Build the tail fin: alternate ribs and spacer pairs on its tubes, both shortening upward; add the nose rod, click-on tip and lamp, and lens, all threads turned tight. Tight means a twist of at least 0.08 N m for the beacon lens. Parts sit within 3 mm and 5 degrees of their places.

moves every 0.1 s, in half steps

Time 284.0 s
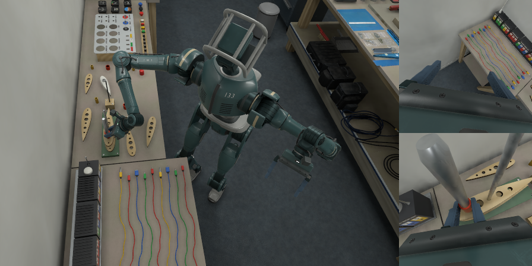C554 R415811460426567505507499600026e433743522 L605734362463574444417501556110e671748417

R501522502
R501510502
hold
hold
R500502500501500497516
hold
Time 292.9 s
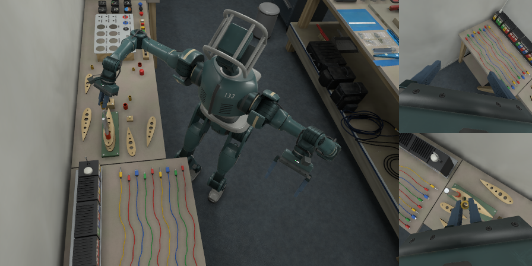C554 R414774475474589463417499555016e446742566 L605734362463574444417501556110e671748417

hold
hold
hold
hold
R498508501
R496518502
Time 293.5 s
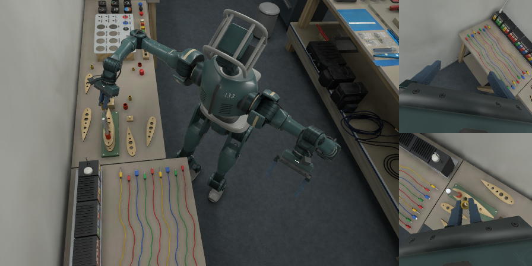C554 R414775474474589463417499555016e446742565 L605734362463574444417501556110e671748417

R499526503
R499530503
R500546500
R500564500
R500580500
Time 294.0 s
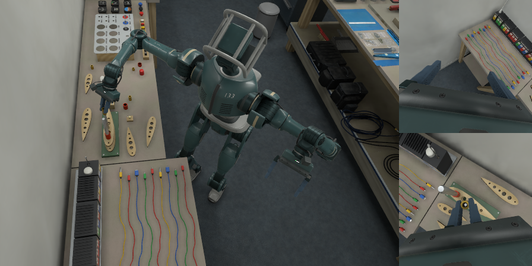C554 R414785475474589463417499555016e447743567 L605734362463574444417501556110e671748417

R500586500
R500588500
R500586500
R500576500
R500562500
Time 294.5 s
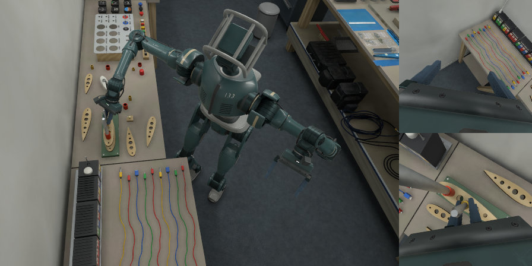C554 R413808475474589463417499555016e446743566 L605734362463574444417501556110e671748417

R502542499
R502524499
R500510500
R500504500
hold
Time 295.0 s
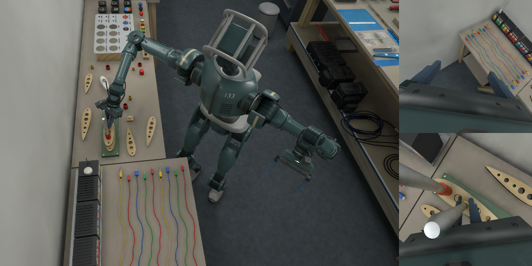C554 R414814475474589463417499555016e445743564 L605734362463574444417501556110e671748417

hold
R500502500500500500516
hold
hold
hold
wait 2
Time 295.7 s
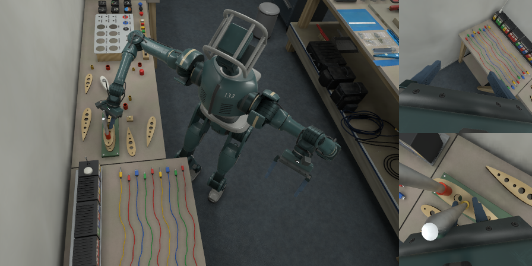C554 R414814475474589463417499555032e445743564 L605734362463574444417501556110e671748417

R502486504500502500516
R507462510
R510442513501510497500
R514434511503524497500
R516432511504534494500
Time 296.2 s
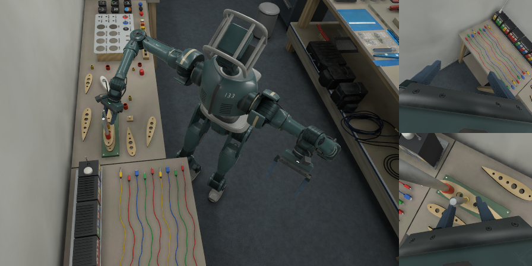C554 R416804477472590466422500562048e447743567 L605734362463574444417501556110e671748417

R514432511504538494500
R514436511504538494500
R515436509504538494500
R515436509506536493500
R515436509506536493500
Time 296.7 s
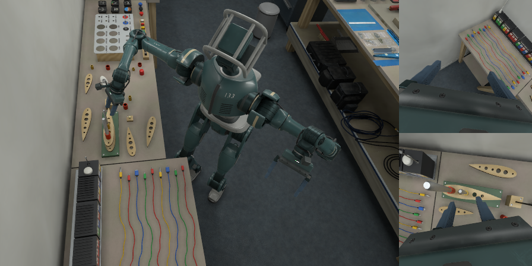C554 R420786480468592479448501585048e446741565 L605734362463574444417501556110e671748417

R513438509504538494500
R509444509503538492500
R497452508503536492500
R486462508503536492500
R473472508503538492500
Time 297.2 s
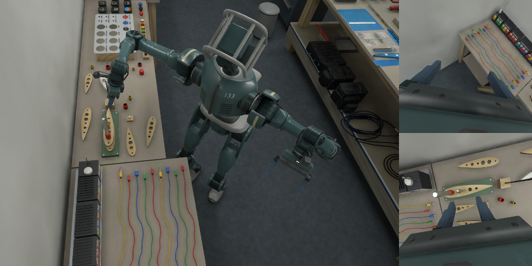C554 R420772482469595493480501598048e442738558 L605734362463574444417501556110e671748417

R459484507501538493500
R448492506501536493500
R443500506501536493500
R443508506499536494500e494490481
R447518504498538495500
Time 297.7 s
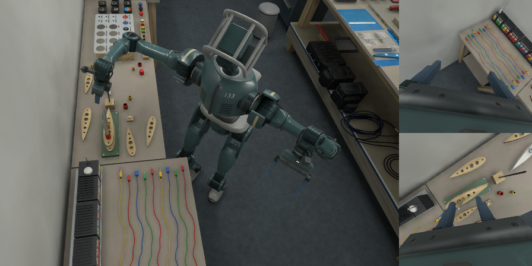C554 R407770484476597504514500599048e439736552 L605734362463574444417501556110e671748417

R453526503498538495500
R460538503498536495500
R464548499496536495500
R471558498494536496500
R472564497494538496500
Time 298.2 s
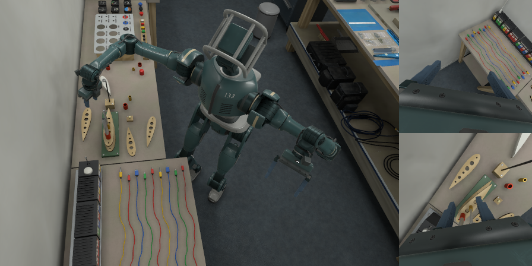C554 R397781484483598507547502588048e437737547 L605734362463574444417501556110e671748417

R474566496494538496500
R474564496494536496500
R475564498494536496500
R475566498494536496500
R474566496494536496500
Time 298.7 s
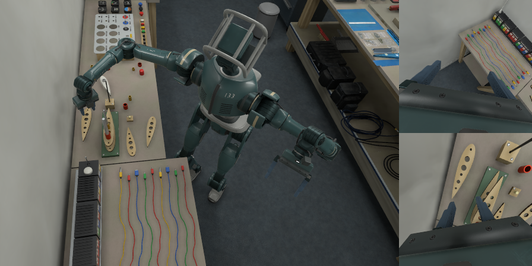C554 R390799484490599507574503567048e436740542 L605734362463574444417501556110e671748417

R476564495493536494500e494508472 Le500498500
R476564495493538494500
R474564496494538496500
R474566496494536496500
R474564496494536496500
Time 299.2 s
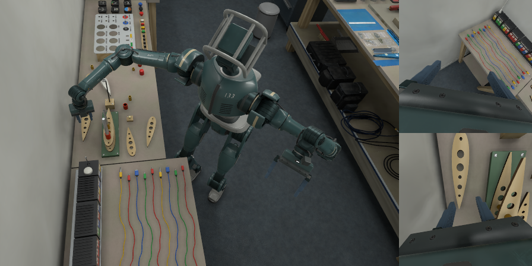C554 R383816482496600504593502537048e434744534 L605734362463574444417501556110e671748417

R476562495494536496500
R478556495496530495500
R483544497497524497500
R490526498497514499500
R496510500
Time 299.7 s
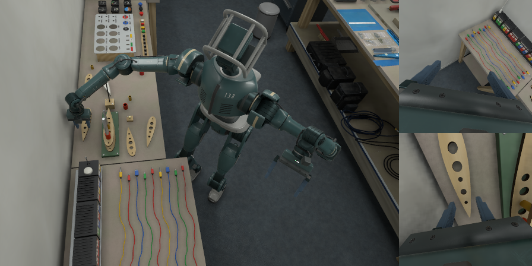C554 R378829481500600500599499513048e434751524 L605734362463574444417501556110e671748417

R497500499500502500500
hold
R500500500
R500508500
R500524500
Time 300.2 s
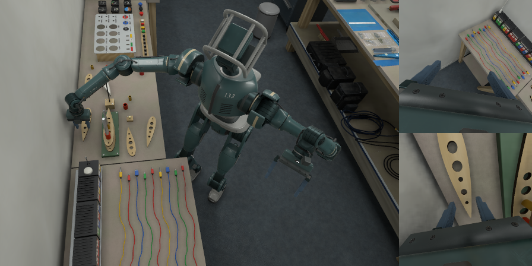C554 R377830481500600500599499512048e434751524 L605734362463574444417501556110e671748417

R500534500
R500532500
R500524500
R502518499
R500512500
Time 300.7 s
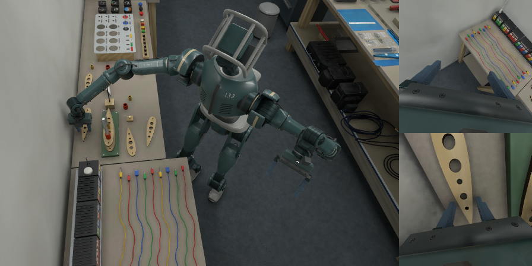C554 R378837481501600500599499512048e434755521 L605734362463574444417501556110e671748417

hold
hold
R500500500
R500500500500500500473
hold
hold
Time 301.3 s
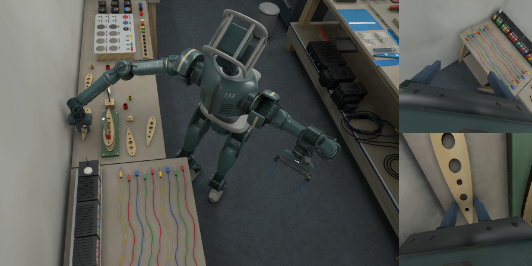C554 R377838481501600500599499512035e435756520 L605734362463574444417501556110e671748417

hold
hold
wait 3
R500496500
R500486500
R500478500
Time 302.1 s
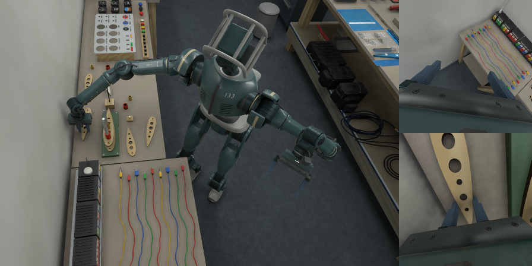C554 R377837481500600500599499512033e434755521 L605734362463574444417501556110e671748417

R501476502
R500482500
R500490500
hold
hold
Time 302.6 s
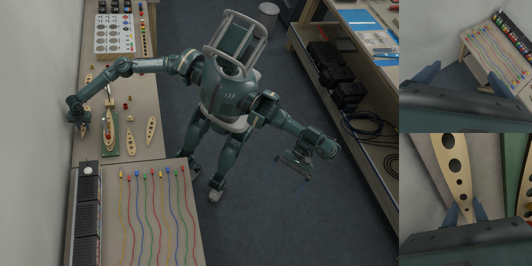C554 R378833481500600500599499512033e434753523 L605734362463574444417501556110e671748417

hold
R507476501500490500500
R514450502500480500500
R522420505500472500500
R528404505500466500500
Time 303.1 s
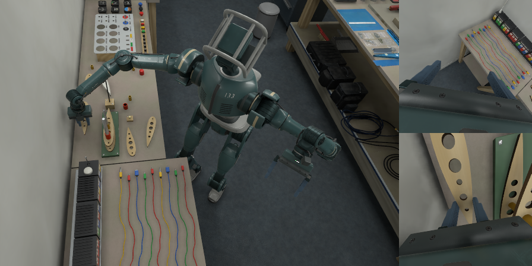C554 R381821482500600500596500528033e434748529 L605734362463574444417501556110e671748417

R533394505500462500500
R534396507500462500500
R532398508501462497500
R531398506501462497500
R531396506500462500500e506474524
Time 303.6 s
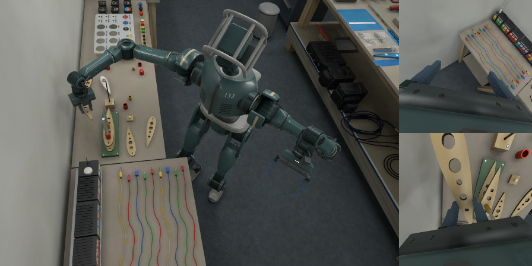C554 R390793484500600500580500559033e435740542 L605734362463574444417501556110e671748417

R531398506500462500500e506474519
R531398506500462500500e507474515
R531398506502462499500e502482505
R533396505501462497500e501480497
R532402503501462497500
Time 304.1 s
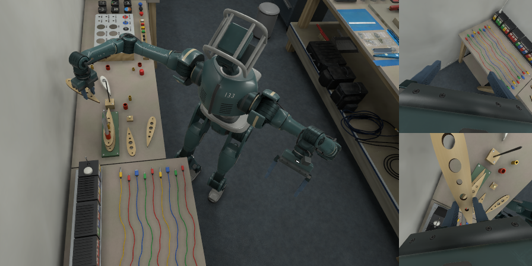C554 R398766485501600500555500584033e437734545 L605734362463574444417501556110e671748418

R528412503500466500500
R523426503500472500500
R521434504500476500500e505462498
R521428504500474500500e512442501
R522422505500472500500e520428504
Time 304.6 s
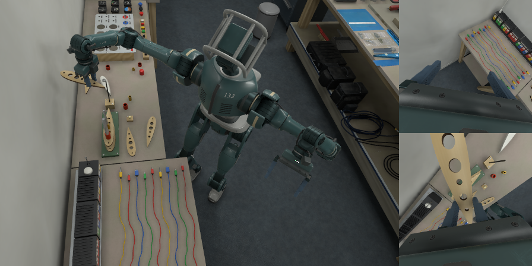C554 R405745486501600500530500595033e438725544 L605734362463574444417501556110e671748417

R526422504500472500500e523424503
R529416502500468500500e530418499
R538418496500464500500e533422496
R547426483500462500500e531432491
R557444470501462502500e524446485
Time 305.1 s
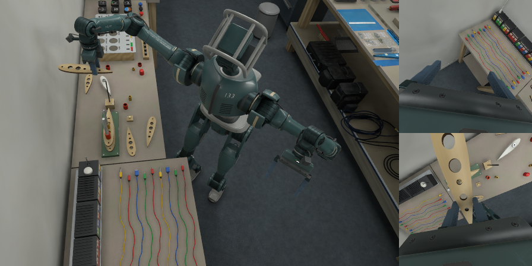C554 R415725484501600500498500600033e446705543 L605734362463574444417501556110e671748417

R564464456500462500500e517462479
R571480444500462500500e506480473
R578490434500462500500e500484465
R581498431500462500500e503482463
R584500429499462498500e510476458
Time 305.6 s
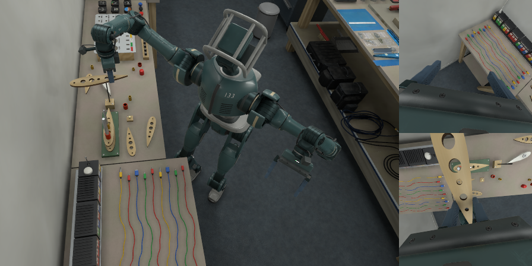C554 R435721468500600501463499593033e448697536 L605734362463574444417501556110e671748418

R586500428499462498500
R584498429499462498500
R570500440500468500500
R538500468500482500500
hold
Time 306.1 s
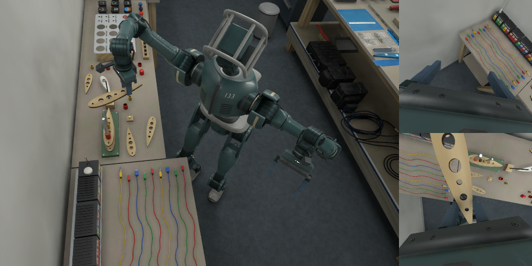C554 R451721455500600501441499581033e451692524 L605734362463574444417501556110e671748417

hold
hold
hold
R533500472498484501500
R569500443498468501500e521476449
